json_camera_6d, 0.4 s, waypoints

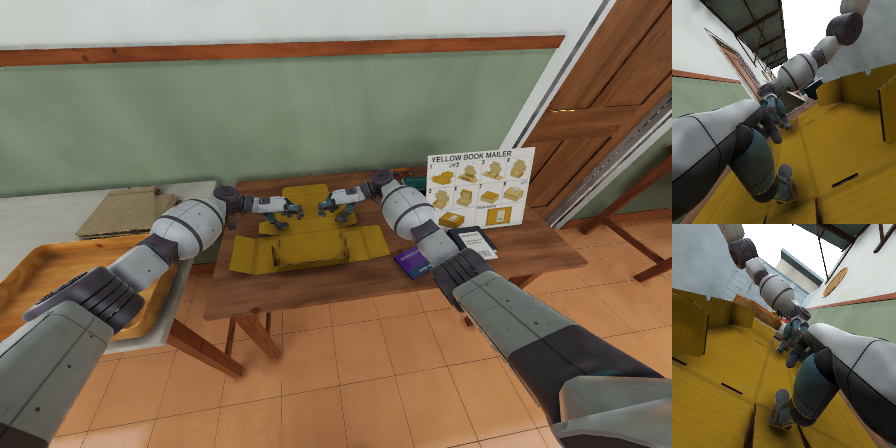R -28 -24 898, -51 64 57, -85 -26 -47, 27, tips 24 25 133, 25 90 135, 9 54 93. L -165 -8 883, 53 51 68, -83 47 30, 25, tips 24 -26 133, 25 -90 136, 9 -54 93. Base. Head -9 47. Camera 1460, 0 -68 -73
{"right": {"position": [-0.028, -0.024, 0.898], "rotation": [0.153, 0.720, -0.677, -0.845, -0.259, -0.467], "gripper": 0.027, "thumb": [0.024, 0.025, 0.133], "index": [0.025, 0.090, 0.135], "middle": [0.009, 0.054, 0.093]}, "left": {"position": [-0.165, -0.008, 0.883], "rotation": [0.169, 0.724, -0.669, -0.831, 0.469, 0.298], "gripper": 0.025, "thumb": [0.024, -0.026, 0.133], "index": [0.025, -0.090, 0.136], "middle": [0.009, -0.054, 0.093]}, "base": [0.000, 0.000, 0.000], "head": [-0.150, 0.822]}

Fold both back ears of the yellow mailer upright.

{"right": {"position": [0.033, -0.036, 0.901], "rotation": [0.169, 0.721, -0.672, -0.930, -0.110, -0.352], "gripper": 0.026, "thumb": [0.024, 0.026, 0.133], "index": [0.025, 0.090, 0.136], "middle": [0.009, 0.054, 0.092]}, "left": {"position": [-0.251, 0.000, 0.863], "rotation": [0.177, 0.724, -0.667, -0.913, 0.374, 0.164], "gripper": 0.026, "thumb": [0.024, -0.027, 0.133], "index": [0.024, -0.090, 0.135], "middle": [0.009, -0.054, 0.093]}, "base": [0.000, 0.000, 0.000], "head": [-0.151, 0.822]}
